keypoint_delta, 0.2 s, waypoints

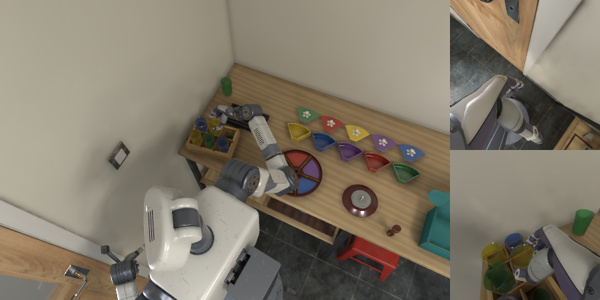R -190 1309 811, -64 71 -30, -42 0 91, 32, tips 16 15 124, 15 79 125, 7 45 63, -10 43 56, -22 42 51. L -484 1334 241, 28 70 66, 66 -64 40, 96, tips 15 12 123, 21 -106 124, 4 -106 125, -13 -107 122, -28 -104 102. Base. Camera 1430, -9 89 45, 99 10 0

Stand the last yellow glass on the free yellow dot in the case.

R501515499493500515507500487t500515498i501485498m500499500r500500500l500500500 L501500500498500500497499500 B500500500
